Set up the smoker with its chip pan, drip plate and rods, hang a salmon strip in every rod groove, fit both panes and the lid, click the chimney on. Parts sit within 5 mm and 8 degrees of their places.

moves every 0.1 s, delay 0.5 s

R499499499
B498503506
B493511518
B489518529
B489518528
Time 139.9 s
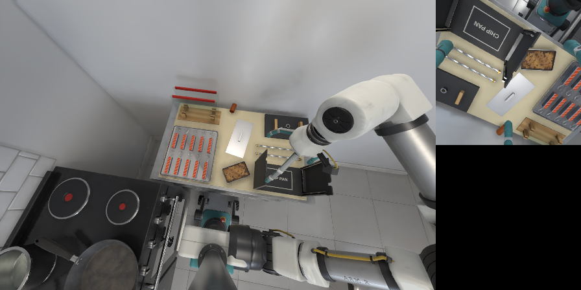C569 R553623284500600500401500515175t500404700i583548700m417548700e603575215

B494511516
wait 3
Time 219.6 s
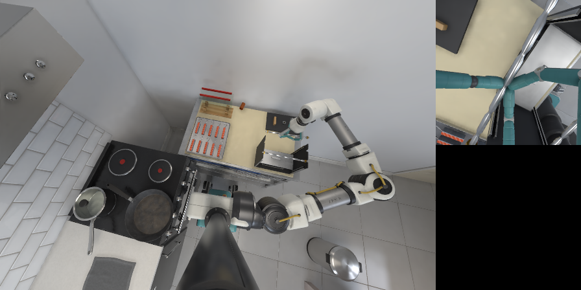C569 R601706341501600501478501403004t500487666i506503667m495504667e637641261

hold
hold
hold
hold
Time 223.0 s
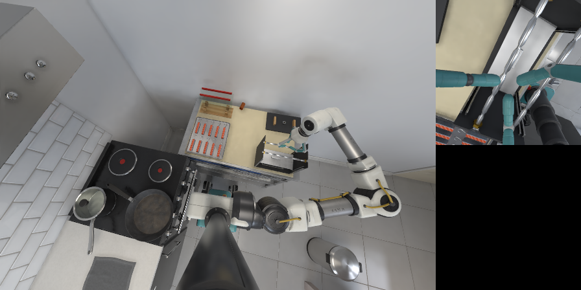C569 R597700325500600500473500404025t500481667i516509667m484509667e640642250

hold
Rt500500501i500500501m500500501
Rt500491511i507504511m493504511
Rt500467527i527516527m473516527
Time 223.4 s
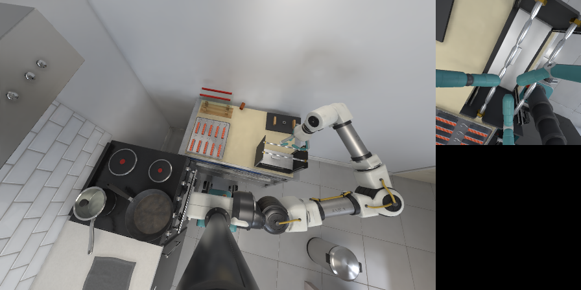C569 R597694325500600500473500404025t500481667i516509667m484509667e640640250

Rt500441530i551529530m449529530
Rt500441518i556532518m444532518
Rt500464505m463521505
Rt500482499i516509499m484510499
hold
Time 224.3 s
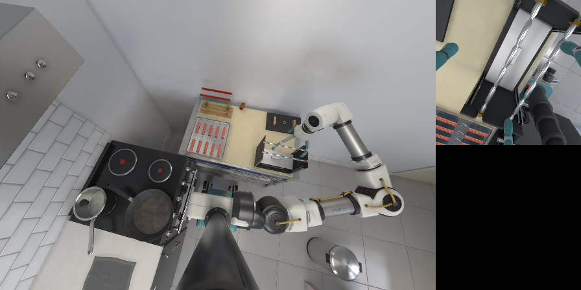C569 R597694325501600500473500404173t500410700i581547700m419547700e640640250

R466498525500511500500t500512500i490494500m510494500
R455498534500514500500t500512500i490494500m510494500
R447498540500517500500t500512500i490494500m510494500
R442498543501518500500t500512500i490494500m510494500e477482559
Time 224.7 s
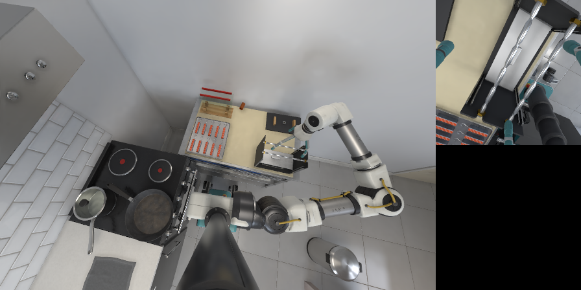C569 R597694325500600500472500404174t500407700i581547700m419547700e640640251

R440498544501519500500t500512500i490494500m510494500e473482559
R440499543501519500500t500512500i490494500m510494500e469483558
R440501544501519500500t500512500i490494500m510494500e466487557
R441504543501519500500t500512500i490494500m510494500e463490555
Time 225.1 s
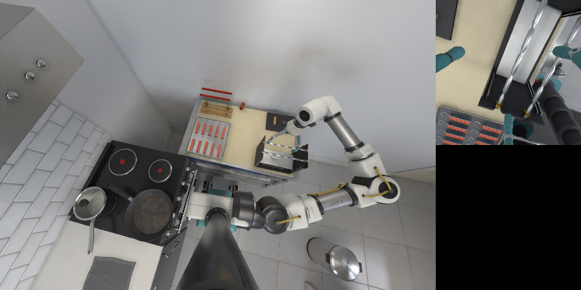C569 R587694333501600500462500408142t500424700i567539700m433539700e637637260

R441506544501519501500t500512500i490494500m510494500e460492553
R441508543501519501500t500512500i490494500m510494500
R441511543501519501500t500512500i490494500m510494500
R442514543501519500500t500512500i490494500m510494500
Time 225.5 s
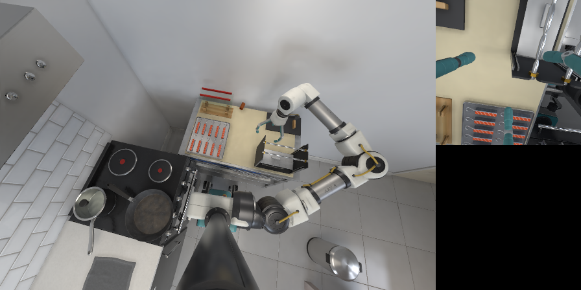C569 R569694347501600500444500417111t500440700i554531700m446531700e629631280

R442517543501519500500t500512500i490494500m511494500
R443519543501519500500t500512500i489494500m511494500
R443521542501519500500t500512500i489494500m511494500
R444521541501519500500t500513500i489494500m511494500
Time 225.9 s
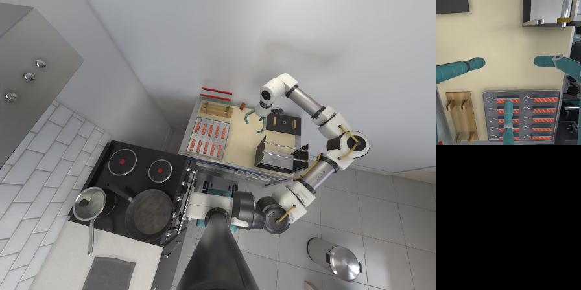C569 R552696361500600500428500431081t500455700i542524700m459524700e617627297

R445521540501518500500t500512500i489494500m511494500
R448519538501517500500t500506500i489494500m511494500
R456516531501514500500t500505500i491495500m505497500
R467511523501511500500i495497500m505497500
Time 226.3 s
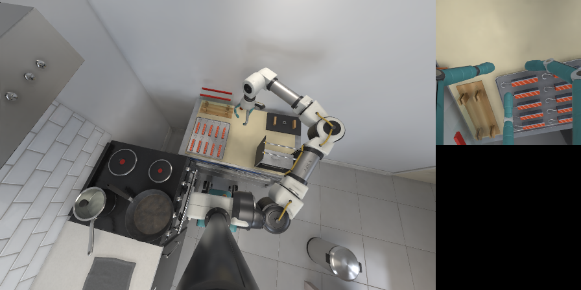C569 R534701374501600500415500447050t500471700i529517700m472516700e601628312

R479507513t500504499i497498499m504498499
Rt500508498i492495497m510494497
R496500502t500501500i499499500m501499500
Rt500498501m498501501
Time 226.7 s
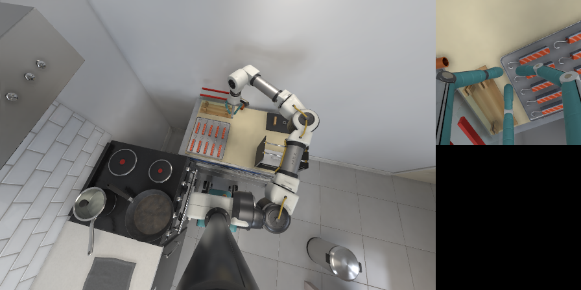C569 R518708387501600499407500464021t500484700i515509700m485509700e583632324

hold
hold
hold
R498503499
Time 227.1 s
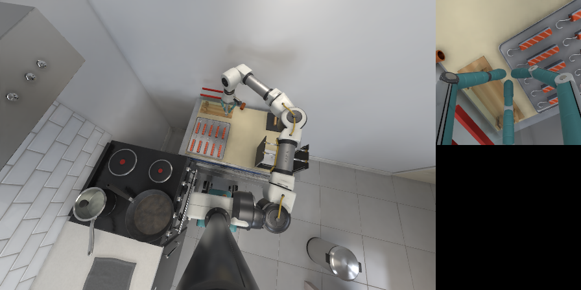C569 R512711392501600500404501471005t500491698i508505698m493504698e574634327

R499510499e501513501
R499519499e502525502
R499528499e503535503
R499535499e504541504
R499538499e504542505
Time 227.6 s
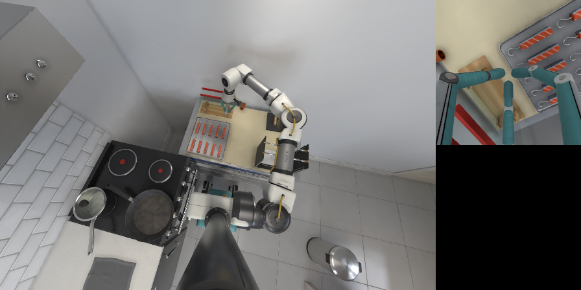C569 R512710392501600500404500471012t500488700i510506699m489506699e574634328

R499537499e505541505
R499534499e504540506
R499533499e504539506
R499528499e504535506
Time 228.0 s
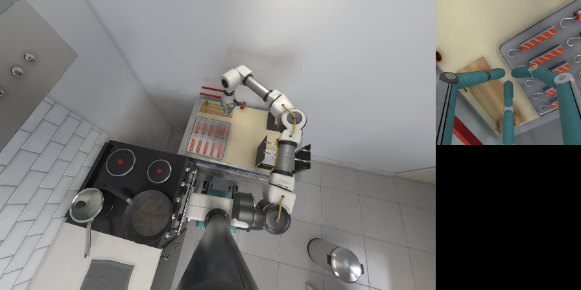C569 R512711390500600500404500471012t500488700i510506699m489506699e574634326

R498527499e504534506
R498526499e505533506
R498526499e506535507
R499523499e506535507
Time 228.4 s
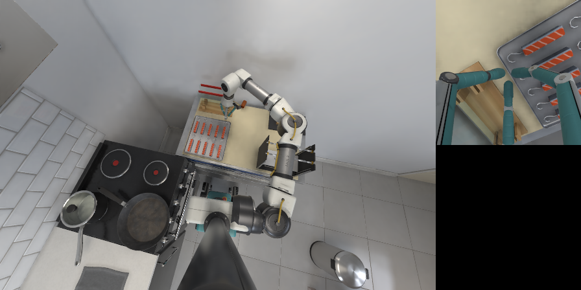C569 R511713386500600500404500471012t500488700i510506699m489506699e575636323

R499516499e506529506
Re504519504
R499501499
R499499498500500500500
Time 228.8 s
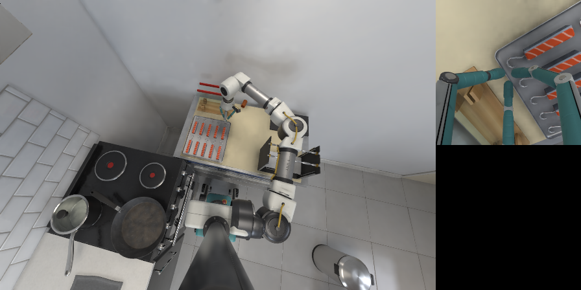C569 R510713380500600500404500471012t500488700i510506699m489506699e575638319

hold
hold
hold
hold
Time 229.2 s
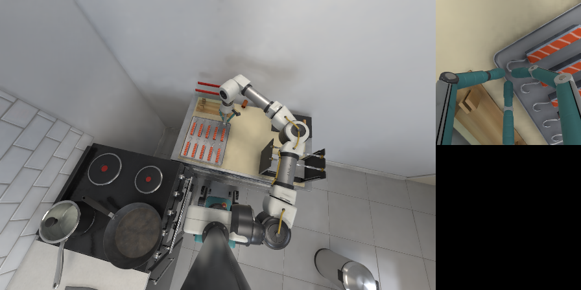C569 R509710373500600500404500471012t500488700i510506699m489506699e576639314

R499510499
R500520498
R500526498
R500525498
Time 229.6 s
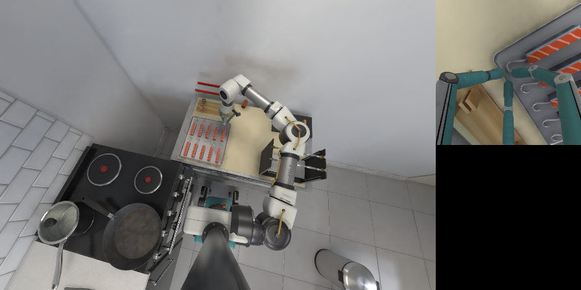C569 R509710373500600500404500471012t500488700i510506699m489506699e576639314

R499516498
hold
R499503499
Rt500503500i498499500m502499500
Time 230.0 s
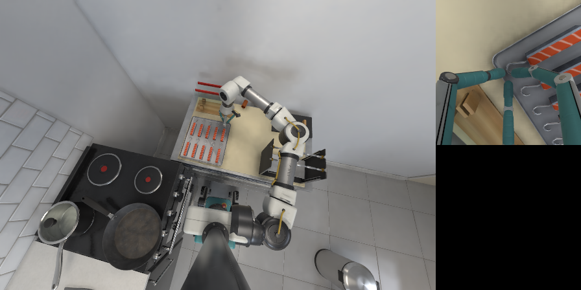C569 R509713373500600500404500471012t500488700i510506699m489506699e577641314

Rt500505500i496498500m504498500
Rt500506500m504497500
Rt500506500i496497500m504497500
Rt500502500i496497500m504497500
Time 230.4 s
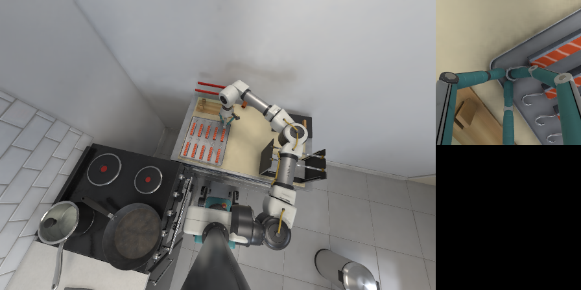C569 R509719372500600500404500471012t500488700i510506699m489506699e577644314

Rt500500499i500499500m505497500
Rt500505498i496497498m504498498
Rt500508497i492496496m507497496
hold
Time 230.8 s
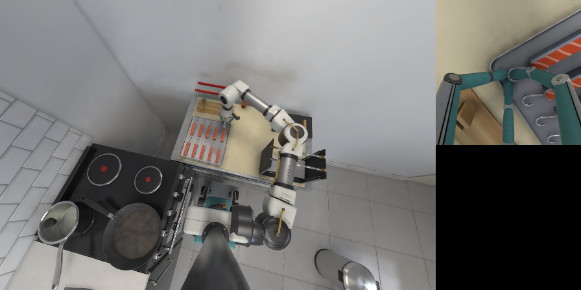C569 R510719372500600500404500471004t500492700i507505700m492504700e577644314

Ri493495497
hold
Ri496496499
hold
hold
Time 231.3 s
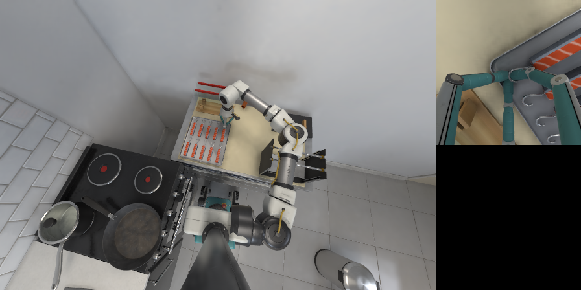C569 R510719372500600500404500471000t500495699i504503699m495503699e577644314

R498493498i496497498
R498487496
R497477494
R497468491
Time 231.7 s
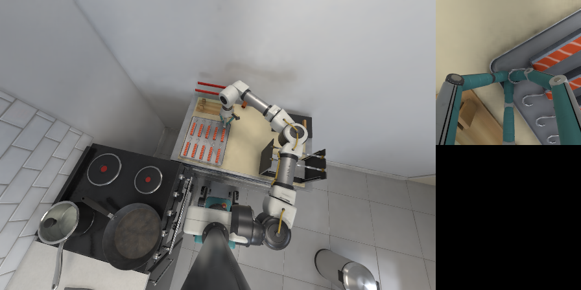C569 R510719372500600500404500471000t500496699i503503699m495504699e577644314

R496458485
R495449480
R493443474500499500500
R493440469500497500500
R496442465500494500500
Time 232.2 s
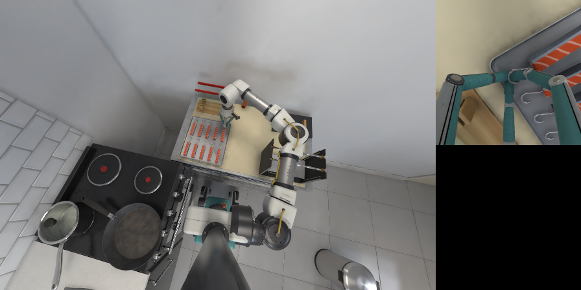C569 R509716372500600500404500471000t500496699i503502698m495504699e577642314

R500444463500490500500
R511450464500486500500t500503499i496499498m504496498
R522456466500482501500
R536465469501479501500i495497498
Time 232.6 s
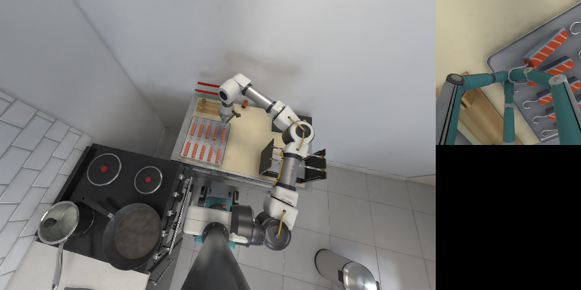C569 R508702367500600500404500471000t500496699i504501699m495504699e579635312

R548471473501477501500
R559478475501476500500
R565482477501475500500e554498460
R569485478501475500500e554495454
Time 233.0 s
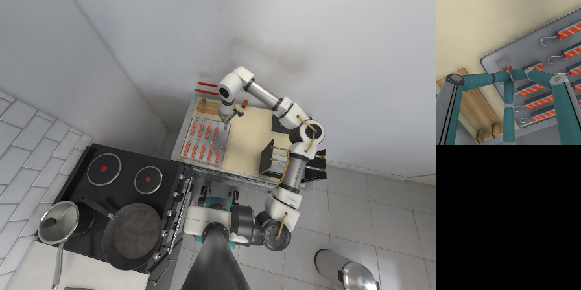C569 R508685356500600501407500463000t500496699i506503699m495504699e583627309

R570486478501475500500e553498451
R571487479501475500500
R571488479501475500500
R570489479501475500500
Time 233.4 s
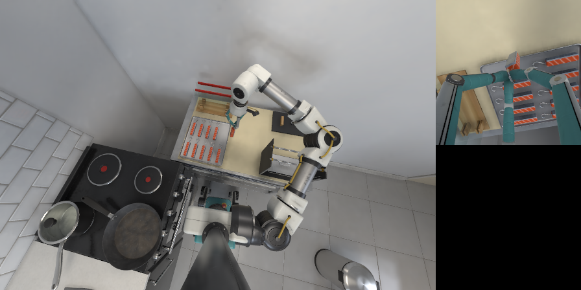C569 R521675348498600502418500442000t500496699i505503699m495504699e596625301

R571490479501475500500
R571490479501475500500
R571490479501475500500
R571491479501475500500
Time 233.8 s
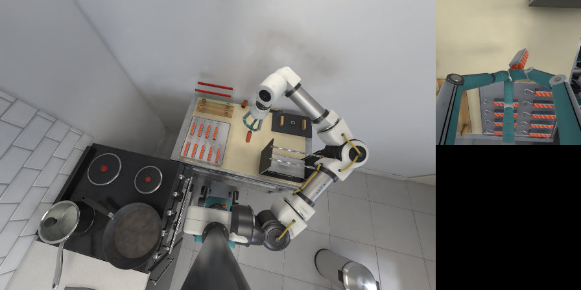C569 R543671342497600503437501423000t500496699i505502699m495504699e612624287

R571491479501475500500e524513453
R571492478501475500500e521512454
R570492477501475500500e518510455
R566494474501476500500e516511456
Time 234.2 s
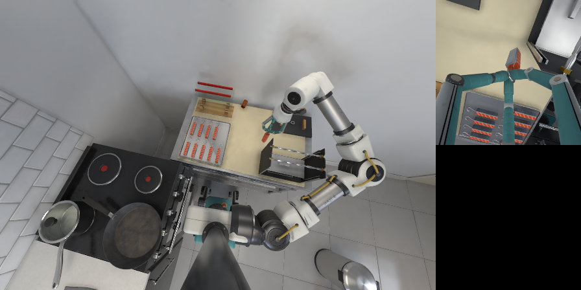C569 R565668336495600504460501409000t500496699i505503699m495504699e624629273

R561495471501479500500e513507456
R553496467501482500500e511504455
R544498465501486500500e509502454
R533499465501490500500e507502457
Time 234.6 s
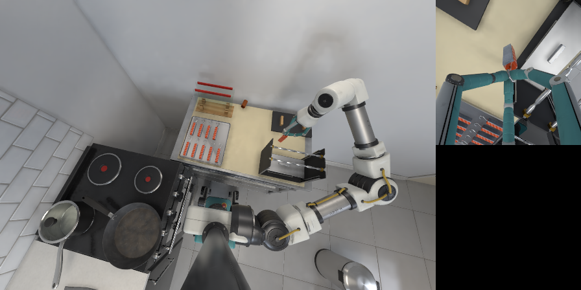C569 R587666329493600504485502401000t500496699i505503699m495504699e632633258

R523500468e505502462
R514500473500497499500e503501470
R508500479e502502477
R503500486
